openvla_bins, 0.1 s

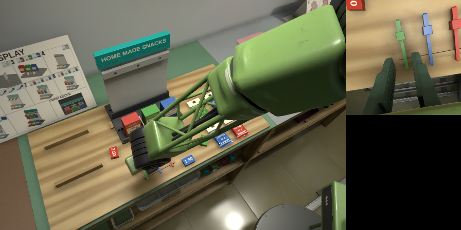R -98 167 765, -18 37 91, 85 -41 33, 25. Base. Camera 806, 5 -57 -82

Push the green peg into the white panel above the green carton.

128 130 129 128 129 129 62 128 128 128
